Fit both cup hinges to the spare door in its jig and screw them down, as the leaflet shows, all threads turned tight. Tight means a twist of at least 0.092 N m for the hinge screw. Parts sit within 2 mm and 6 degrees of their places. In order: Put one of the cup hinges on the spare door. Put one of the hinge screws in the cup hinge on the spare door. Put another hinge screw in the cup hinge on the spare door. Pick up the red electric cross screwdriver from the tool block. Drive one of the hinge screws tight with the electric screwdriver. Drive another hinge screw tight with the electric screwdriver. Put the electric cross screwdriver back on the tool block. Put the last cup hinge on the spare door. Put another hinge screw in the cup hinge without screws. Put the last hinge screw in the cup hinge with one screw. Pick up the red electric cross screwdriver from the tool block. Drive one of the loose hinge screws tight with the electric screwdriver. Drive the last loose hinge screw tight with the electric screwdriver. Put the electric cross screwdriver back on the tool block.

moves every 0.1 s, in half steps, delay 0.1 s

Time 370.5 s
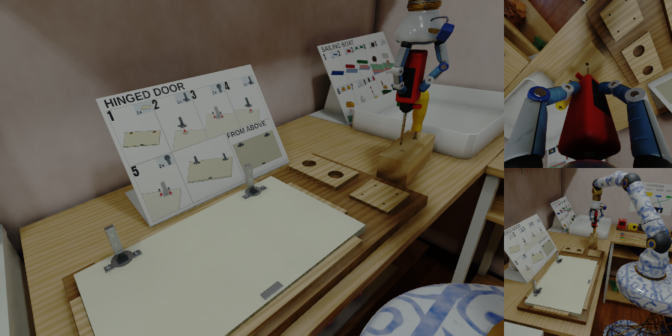C528 R585551418500600500413500549040t500478645i519515646m468520645e571475339

Rt498519491
Rt498519491
Rt498519491
Rt498519491
Rt498519491
Rt498519491
R504498495499500502500t498519491
R506500487t498519491
R506502487499500502500t498519491i469490482
R503504493t498519491
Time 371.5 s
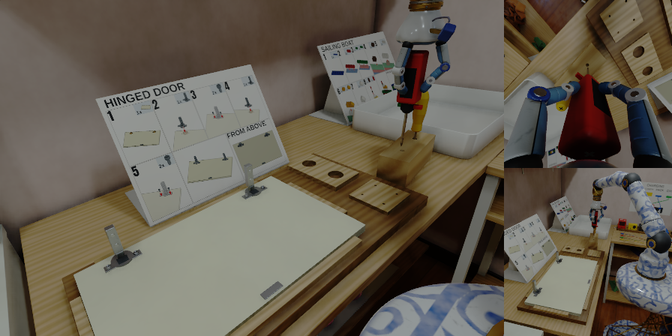C528 R586551417499600499413500549040t500478645i519515646m468520645e572475338

R501508498t498519491
R500510500t498519491
R500512500t498519491
R501516498t498519491
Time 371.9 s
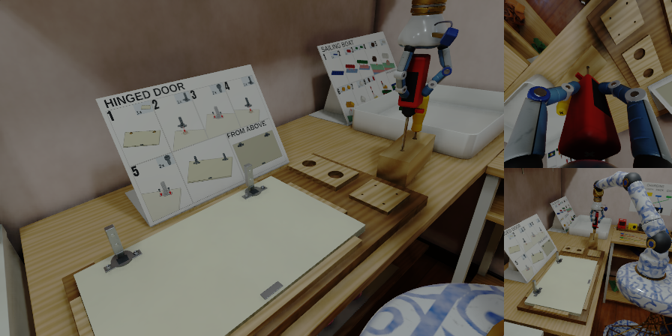C528 R586553416499600499413500549040t500478645i519515646m468520645e572475338

R501522498t498519491
R500528500t498518491
R500536500t498518491
R498542499t498518491
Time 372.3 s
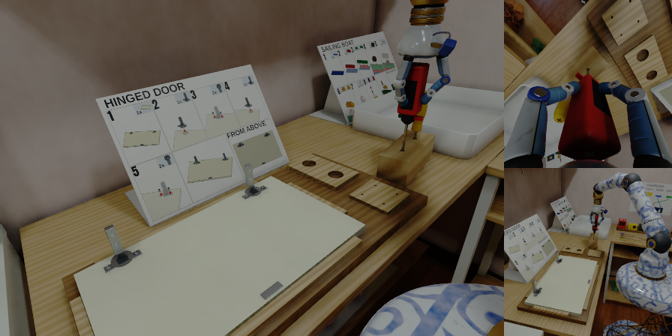C528 R586558416499600499413500549040t500478645i519515646m468520645e572476339

R498540499t498518491
R500534500t498518491
R501526498t498518491
R501514498t498518491
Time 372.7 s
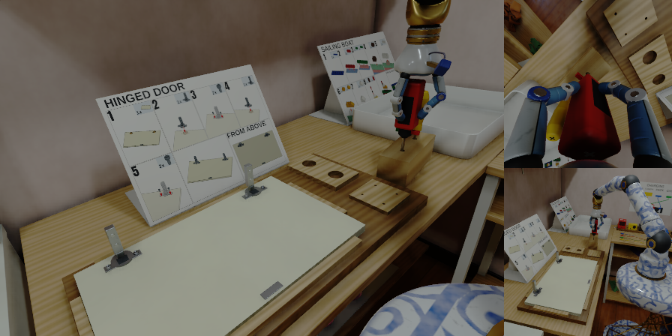C528 R586567416499600499413500549040t500478645i519515646m468520645e573478341

R500504500t498518491
R500500500t498518491
Rt498518491
Rt498518491
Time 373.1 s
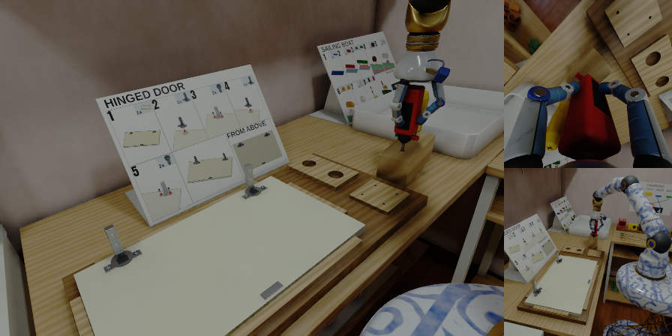C528 R586569416499600499413500549040t500478645i519515646m468520645e573479341

Rt498518491
R500498500t499509496i484494493m523489492
Rt500501500i499500500m501500500
Rt500499500i501500500m499500500
Rt500499500i501501500m499501500
Rt500498500i501501500m499500500
Rt500498500i501502500m499501500
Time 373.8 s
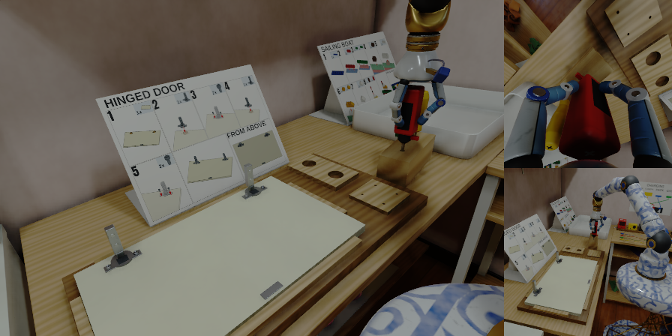C528 R586569416499600499413500549045t500475646i522516646m466522646e573479341

Rt500487500i511505500m493503500
Rt500483500i515506500m488506500
Rm490504500
Rt500492500m496501500
Rm501499500
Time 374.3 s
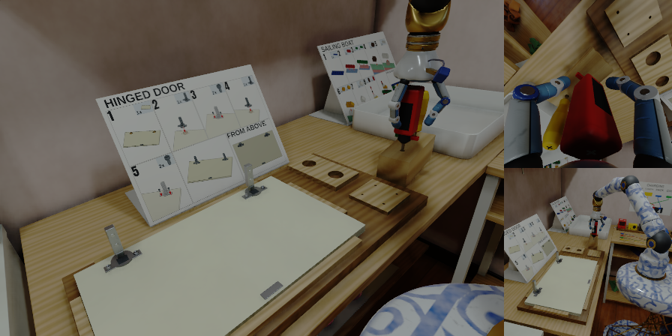C528 R586569416499600499413500549073t500459646i535522647m456526646e573478341

Ri502500500m503498500
R500490500m504498500
R500470500m504497500
R500444500m504497500
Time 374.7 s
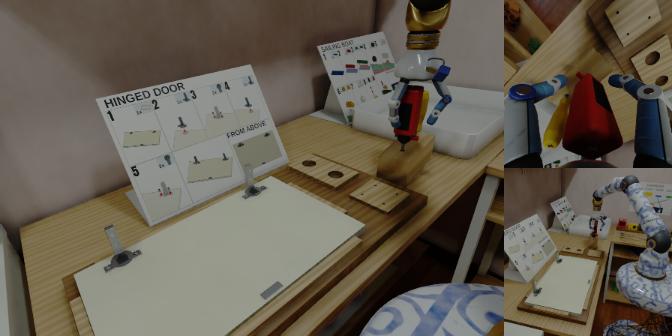C528 R586566416499600499413500549073t500457646i537522646m459524646e573478341

R500424500
R500410496
R498404490
R494412471t500495500i505503500m496502500
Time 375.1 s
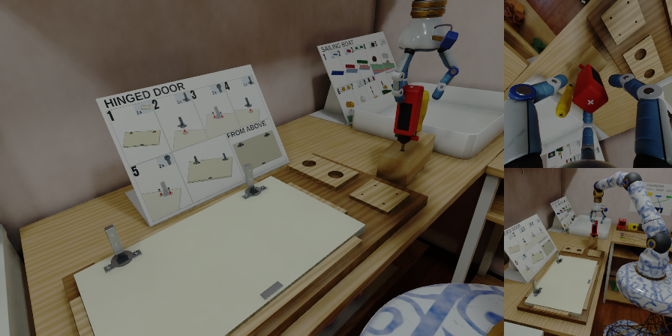C528 R586551416499600500413499549071t500457646i538522646m461522646e572475338

R488434441
R487452421i504502500
R486464418
R487474430
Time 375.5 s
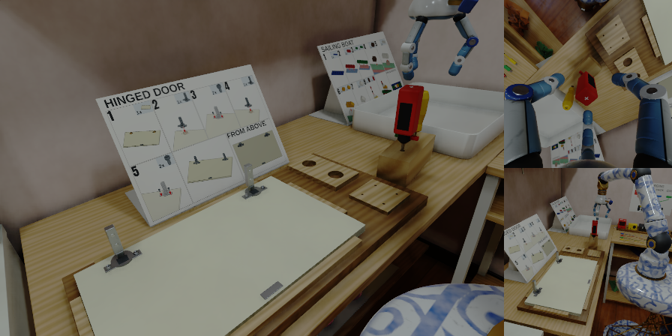C528 R584537401499600500413499549080t500452646i542524646m458524646e570462322

R489482444
R493488459
R497492474
R497494488
